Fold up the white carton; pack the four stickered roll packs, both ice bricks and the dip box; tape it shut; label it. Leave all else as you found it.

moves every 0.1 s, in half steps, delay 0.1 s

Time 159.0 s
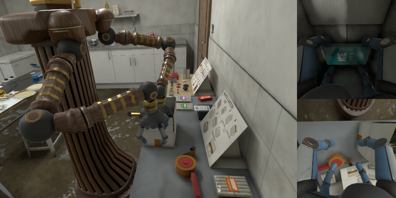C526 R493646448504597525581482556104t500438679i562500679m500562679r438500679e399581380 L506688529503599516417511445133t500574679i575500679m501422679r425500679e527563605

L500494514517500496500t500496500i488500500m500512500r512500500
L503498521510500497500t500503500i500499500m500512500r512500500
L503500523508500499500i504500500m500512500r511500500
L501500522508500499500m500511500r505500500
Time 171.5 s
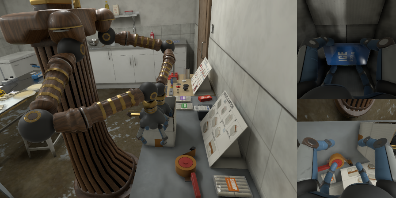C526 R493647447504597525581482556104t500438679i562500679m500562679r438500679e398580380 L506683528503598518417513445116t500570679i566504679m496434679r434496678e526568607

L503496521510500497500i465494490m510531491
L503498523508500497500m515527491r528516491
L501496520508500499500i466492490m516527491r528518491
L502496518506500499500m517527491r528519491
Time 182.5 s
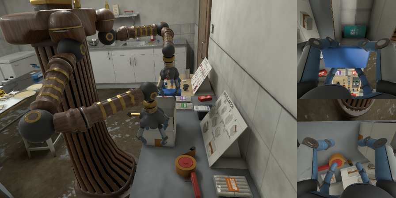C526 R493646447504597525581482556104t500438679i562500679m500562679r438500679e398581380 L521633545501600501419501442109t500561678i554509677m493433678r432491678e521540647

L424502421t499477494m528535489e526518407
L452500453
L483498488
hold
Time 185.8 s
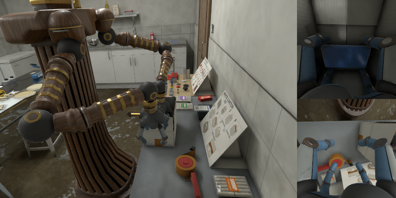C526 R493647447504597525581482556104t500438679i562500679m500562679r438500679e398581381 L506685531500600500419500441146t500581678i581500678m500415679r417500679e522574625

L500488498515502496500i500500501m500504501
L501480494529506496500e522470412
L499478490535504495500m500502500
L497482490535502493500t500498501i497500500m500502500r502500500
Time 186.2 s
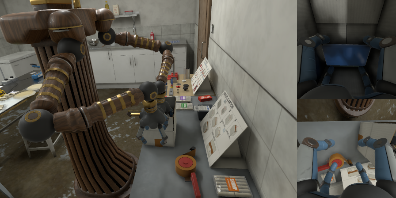C526 R493646448504597525581482556104t500438679i562500679m500562679r438500679e398581381 L506683530502599511418508443143t500581678i581500679m500418679r419500679e524571616

L496484497531500494500t500493501i491500500m500507500r507500500
L497488504525500495500t500489501i489500500m500512500r511500500
L498494512515500496500t500491500i495500500
L500500518508500499500t500497500i495500500m500505500r504500500
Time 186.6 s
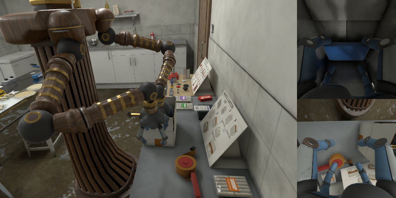C526 R493647447504597526581482556104t500438679i562500679m500562679r438500679e398581380 L506680530506594533418524447129t500574679i573500679m500425679r426500679e525569598

L503502523t500497499i491500499m500508499r508500499
L503502525t500484497i472500495m500525495r526500495e503492510
L501500520t500472494i460500490m500539490r540500490e503492508
L500496512t500479495i471500492m500529492r529500492
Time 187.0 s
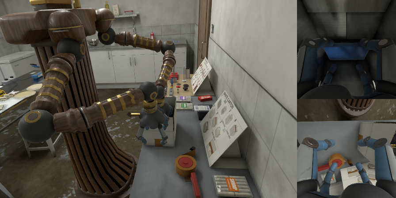C526 R493646448504597525581482556104t500438679i562500679m500562679r438500679e398581381 L507680534506593537419526448107t500565678i561500678m500439678r439500678e526568599

L498488500t500496500i493499499m500506499r506500499
L497476490t500516504i521499506m500478506r478500506
L496462483t500525505i535500508m500464508r464500508
L495450479i530500505m500470505r470500505
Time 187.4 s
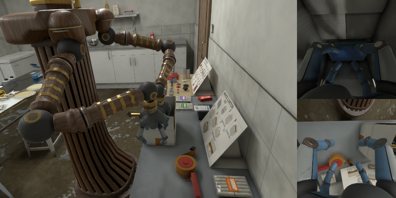C526 R493646447504597525581482556104t500438679i562500679m500562679r438500679e398581380 L507678534507593537419526448074t500552676i542500674m500458674r458500674e526566599

L491436475i517500501e505466476
L493420475498500500500t500503500e508456487
L496406485486500502500e510454534
L498398502473500507500e509452584
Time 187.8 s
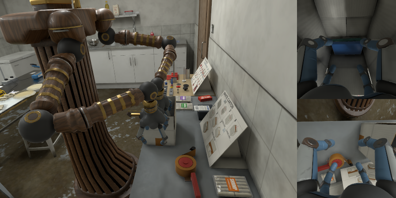C526 R493647447504597526581482556104t500438679i562500679m500562679r438500679e398581381 L506664528507593536419526448122t500571679i571500679m500429679r429500679e527559596

L501396508465500507500e504452607
L502398512465500507500t500497500i497500500m500503500r503500500e496460608
L517406526469498506500i495500500m500505500r505500500e487470617
L532422536473496507500t500489498i484500498m500516498r516500498e478476618
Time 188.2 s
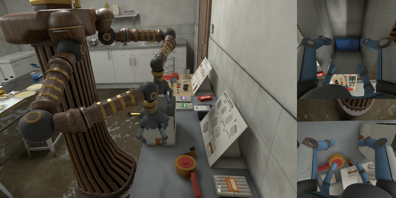C526 R493646448504597526581482556104t500438679i562500679m500562679r438500679e398581381 L506641528503599513418510444122t500571679i571500679m500429679r429500679e528548618

L523454527483496504500t500497500i497500500m500503500r503500500e482490572
Lt500502500i503500500m500496500r496500500
L500500500i507500501
Lm500496500
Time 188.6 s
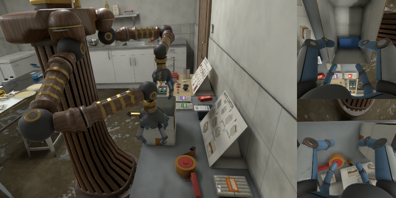C526 R493646448504597525581482556104t500438679i562500679m500562679r438500679e398581381 L510630533501600500419500442111t500566679i565500678m500435679r436500679e525545635

L505500509
L537502543500496500500
L572502578500492500500e474496575
L587504594500490502500e468492589
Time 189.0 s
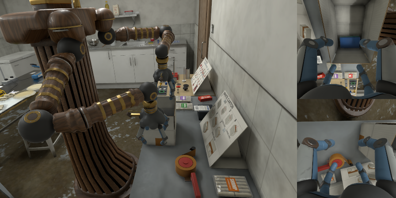C526 R493647447504597526581482556104t500438679i562500679m500562679r438500679e398581381 L514631536501600500419501441117t500568679i568500679m500432679r432500679e523545639

Re504500497 L588504594500490500500e467492580
L587504590500490500500e467494568
L587502588500492498500
L585508590500492498500
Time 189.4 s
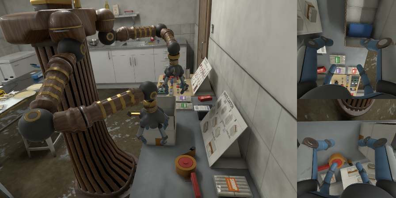C526 R493646448504597525581482556104t500438679i562500679m500562679r438500679e398580380 L534631556499600500424499435117t500568679i568500679m500432679r431500679e516543657

L587506592500490498500e472498545
L585514592502490498500e477502533
L583522588502490498500e483512524
L580534583500490498500e486520518
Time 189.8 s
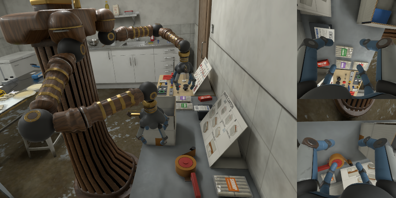C526 R493646447504597525581482556104t500438679i562500679m500562679r438500679e398580380 L554634576500600500428500430117t500568679i568500679m500432679r431500679e509543669

L574542578500492498500e491526511
L573546576500492498500e496528503
L571552574500492498500e498534498
L571552574500492498500e503532490
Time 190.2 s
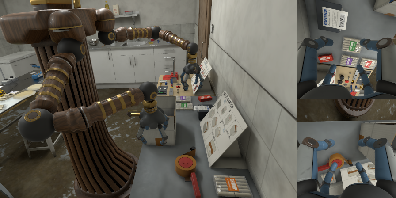C526 R493647448504597525581482556104t500438679i562500679m500562679r438500679e398580380 L571643594499600500433499425117t500568679i568500679m500432679r431500679e506548672

L571552574500492498500e504532488
L571552572501492496500e509536481
L571554572501492496500e514536474
L571554574503494496500
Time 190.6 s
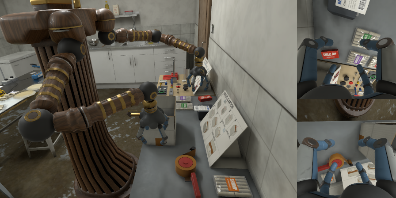C526 R493646448504597525581482556104t500438679i562500679m500562679r438500679e398580380 L588655611499600499438499421117t500568679i568500679m500432679r431500679e506556670

L571554572503494496500
L568550567500492498500
L562546563500492498500
L541530542
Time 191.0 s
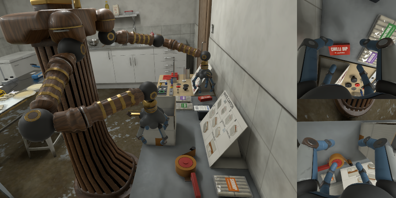C526 R493646448504597525581482556104t500438679i562500679m500562679r438500679e398580380 L604667628499600499443498418117t500568679i568500679m500432679r431500679e510565661

L514512514
hold
hold
hold
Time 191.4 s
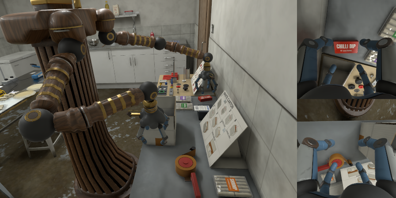C526 R493646448504597525581482556104t500438679i562500679m500562679r438500679e398580380 L609671634499600499444499417117t500568679i568500679m500432679r431500679e512568656

hold
hold
L499498496
hold
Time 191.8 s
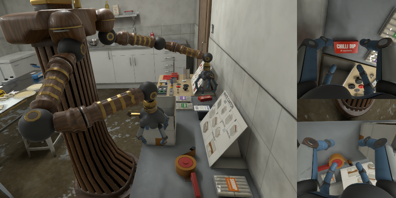C526 R493646448504597525581482556104t500438679i562500679m500562679r438500679e398580380 L609671633500600500444500417117t500568679i568500679m500432679r431500679e512568656

hold
hold
L498534500e510516471
L498570500
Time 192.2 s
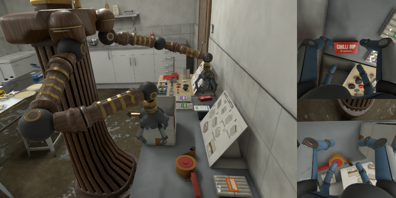C526 R493646448504597525581482556104t500438679i562500679m500562679r438500679e398580380 L609671633500600500444500417117t500568679i568500679m500432679r431500679e512568656

L498576500
L498564502
L496552501
L496542501t500497500i497500500m500503500r503500500
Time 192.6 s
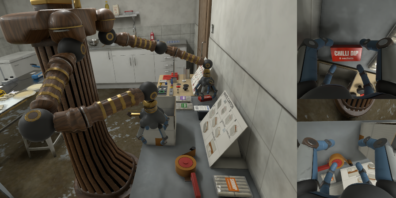C526 R493647448504597525581482556104t500438679i562500679m500562679r438500679e398580380 L610686633499600499444499417117t500568679i568500679m500432679r431500679e514576647

L496522501t500492500i492500500m500508500r508500500
Lt500488500i488500500m500512500r512500500
Lt500488500i488500500m500512500r512500500
Lt500488500i488500500m500512500r512500500
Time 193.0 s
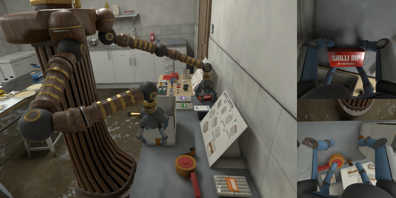C526 R493646448504597525581482556104t500438679i562500679m500562679r438500679e398580380 L610692633500600500444500417103t500561679i562500679m500438679r438500679e514580644

L498500500t500488500i488500500m500507500r512500500
Lt500501500i492500500m500497500r500501500
Lt500489496i485500495m501517495r517501495
Lt500478491i469500488m501535487r534502487
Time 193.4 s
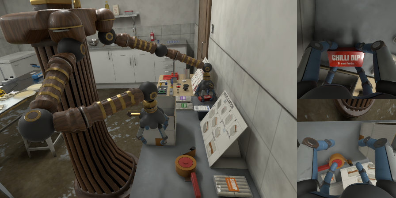C526 R493646448504597525581482556104t500438679i562500679m500562679r438500679e398580380 L610692633500600500444500417088t500552680i552500680m499444679r445499680e514580643

Lt500468486i458499480m501546479r546501479
Lt500470487i460496481m503542481r543504480
Li465489484m508535485r540510482
Lt500475489i469483486m511532486r538517482
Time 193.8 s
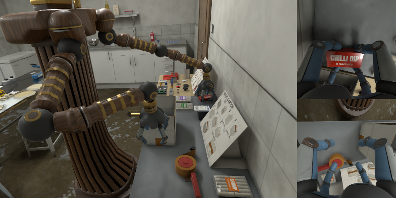C526 R493646448504597525581482556104t500438679i562500679m500562679r438500679e398580380 L610693633500600500444500417069t500545676i542510675m493456675r453490676e514580643

L496488499i470481486m512532486r538519482
L498478502i470480486r538520482
L498464502i470479486m513532486r538522482
L494448497i470478485m514533485r538523481e503468523
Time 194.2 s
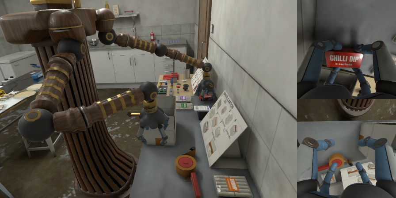C526 R493646448504597525581482556104t500438679i562500679m500562679r438500679e398580380 L610691633500600500444500417069t500545676i542510675m493456675r453490676e514579645

L489420492500502500500i469476485m515533485r538525481e499450542
L478398483i469475484r538526481e493440556
L457408462500504500500i469474484m516533485r538528480
L437430441500506502500i469473484m517533485r538529480
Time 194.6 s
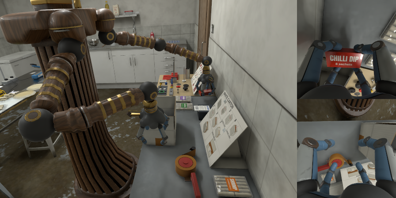C526 R493646448504597525581482556104t500438679i562500679m500562679r438500679e398580380 L608675631501600500443501418069t500545676i542509675m492456675r452491676e512568657

L425440430498506502500i469472484m518533485r539530480e482464542
L421438425498506502500i469471484m519533485e485462534
L417436423500508502500e491460525
L416436420499508504500t499476490i469470483m520533485e494464517
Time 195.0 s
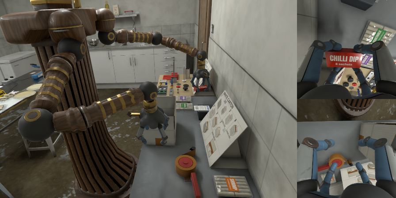C526 R493646448504597525581482556104t500438679i562500679m500562679r438500679e398580380 L592660616501600501440501420070t500545676i542509675m492456676r452491677e506558669

L415436422497508504500e496468512
L417436423497508504500t499476489m521533484e499468506
L417436423499508504500e507470495
L418438421500508502500t499476490m522533484e512472487
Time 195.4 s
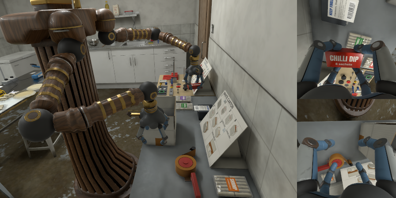C526 R493646448504597525581482556104t500438679i562500679m500562679r438500679e398580380 L574646599501600500435501424070t500545676i542509675m493456676r452491677e504550673

L416446418498508502500t499476490m523533484e514474484
L414456418498508502500t499476490i468470483e520482474
L412470418500508502500t499476490m524533484r538531480e525488467
L414482418500508502500t499476489e527498461
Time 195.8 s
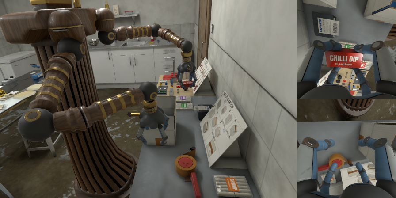C526 R493646448504597525581482556104t500438679i562500679m500562679r438500679e398580380 L556635581501600500431501428070t500545676i542509675m493456676r453490677e507543671

L416492418499508504500t499476489m525533483e530506456
L416496420500508502500t499476489i468470482e531510452
L413502422500508502500t499476489m526533483e531514448
R498498502 L413502422498508502500t498476489e534510438
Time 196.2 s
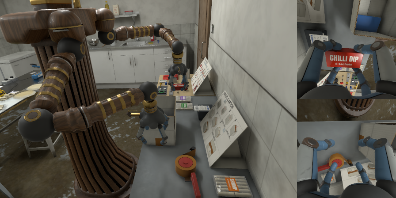C526 R493646447504597525581482556104t500438679i562500679m500562679r438500679e398580380 L537632563501600501426501432070t500545676i542509676m493456676r453490677e513543662

L416502420498510502500t498476489m527533483e533512432
L416500420498510502500t498476489e532516424
L415500422500508500500t498476489m528534482e533514418
L415504426500508502500t498476489e530518413
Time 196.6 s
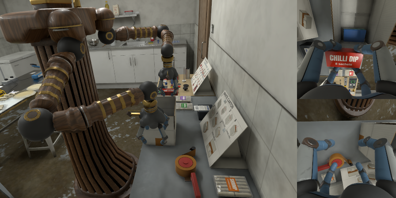C526 R493646447504597525581482556104t500438679i562500679m500562679r438500679e398579380 L519633544500600500422500438070t500545676i542509675m494456676r453490676e520545647

L442498448498506502500t498476489
L476498481t498476489
Lt498476489
Lt498476489
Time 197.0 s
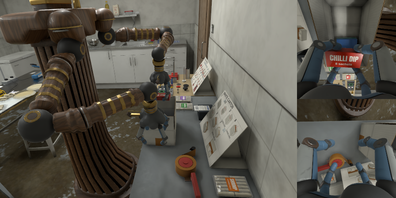C526 R493647447504597526581482556104t500438679i562500679m500562679r438500679e398580380 L506634532500600500419500441070t500545676i542509675m494456676r453490676e525547634

Lt498476489
Lt498476489
Lt498476489
L497498504t498476489
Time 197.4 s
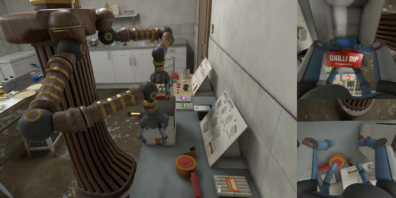C526 R493646448504597525581482556104t500438679i562500679m500562679r438500679e398580380 L507634533500600500419499441070t500545676i542509675m494456676r453490676e525548635

L497498506t498476490
L497498506500500498500t498476490i468470483
Lt498476490
Lt498476489
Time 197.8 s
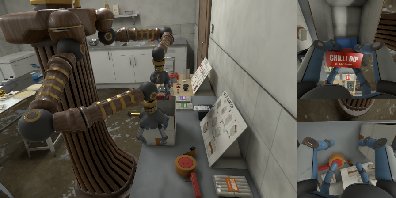C526 R493646447504597525581482556104t500438679i562500679m500562679r438500679e398580380 L506634533500600500419500441070t500545676i542509676m494456676r453490676e525548635

L496508501500498500500t498475489
L492538503500492500500t498475489
L487570504500488500500t498476489e497546494
L491592505500492500500t498476489e495554491
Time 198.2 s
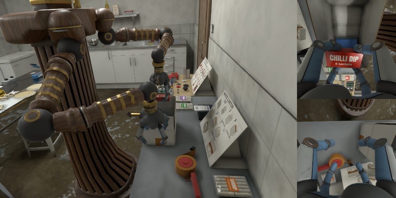C526 R493646447504597526581482556104t500438679i562500679m500562679r438500679e398580380 L506637533500600500421500439070t500545676i542509676m494456676r453490676e524550634

L496600503t498476489e493558491
L498602502t498476489e491560493
L498600502t498476489e489560492
L498592502t498476490e489554492
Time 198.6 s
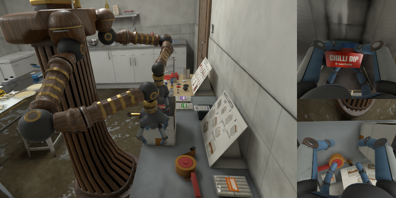C526 R493646447504597525581482556104t500438679i562500679m500562679r438500679e398580380 L505660533500600501423500436070t500545676i542509676m494456676r453490676e523563632

L498578502t498476490e489546491
L498558502t498476489e491534495
L499538504t499484494i475483490m515526490r530518488e494520497
L499516504t500496499i495496499m504506499r507504499
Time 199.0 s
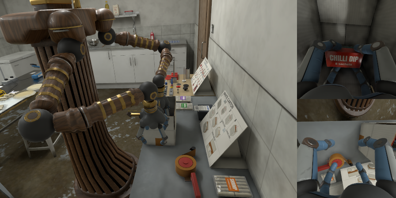C526 R493646447504597525581482556104t500438679i562500679m500562679r438500679e398580380 L505678533500600501423500436070t500545676i542509676m494456676r453490676e521573630

L500502502t500501500i501500500m500499500r499500500
Lt500501500i501499500
Lt500502500i502498500m501498500r499502500
Lt500502500i502498500m501498500r498502500
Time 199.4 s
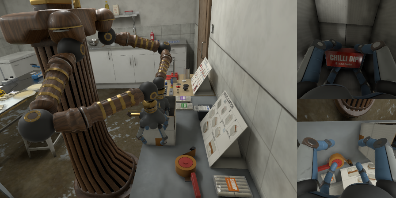C526 R493646447504597525581482556104t500438679i562500679m500562679r438500679e398580380 L505680533500600500423500436073t500547677i544511676m492454676r451488677e520575630

Lt500508501i511496501m503492501r493504501
Lt500515501i519495502m505484502r486505501
L498498502t500514501i517492502m506486502r487509501
Lt500507501i509494501m504492501r494507501
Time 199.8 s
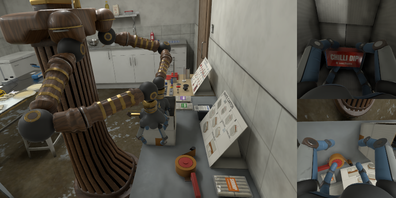C526 R493646447504597525581482556104t500438679i562500679m500562679r438500679e398580380 L505680533500600500423500436090t500556678i554507677m495446677r444492678e520574630

Li502496501
Lm501499500
Lr500501500
Lr500501500
L500496502504502499500
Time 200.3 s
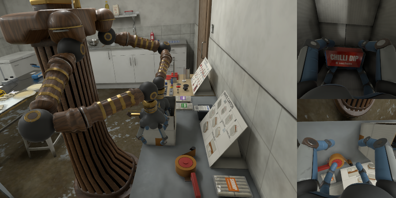C526 R493646447504597525581482556104t500438679i562500679m500562679r438500679e398580380 L505680533500600500423500436106t500563679i563501679m500438678r437499679e520574630

L506490497518508498500
L509486491531512496500
L504484488535508495500
L497486492535502495500e514482397
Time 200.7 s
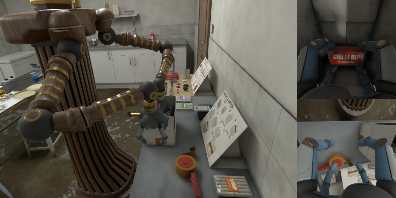C526 R493646447504597525581482556104t500438679i562500679m500562679r438500679e398580380 L506678533502599516420511441106t500563679i563501679m500437678r437500679e523572619

L496488499529500494500e507484412
L499490506523500495500
L500494512514500498500
L502498518
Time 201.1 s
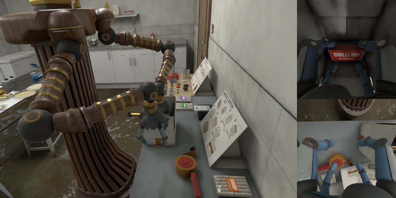C526 R493646447504597525581482556104t500438679i562500679m500562679r438500679e399580380 L506676533506593535420526445106t500563679i563501679m500437678r437500679e525568602

L501500522i500499500
L501500520
L500498514
L499496508502500500500t500503500i503500500m500497500r497500500
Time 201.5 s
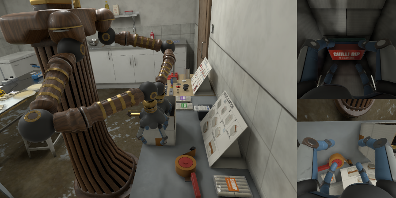C526 R493646448504597525581482556104t500438679i562500679m500562679r438500679e399580380 L507676537506593536420526446106t500563679i563500679m500437678r437500679e526568604

L497486496
L496474485
L496460481e504480482
L496458485e506474485
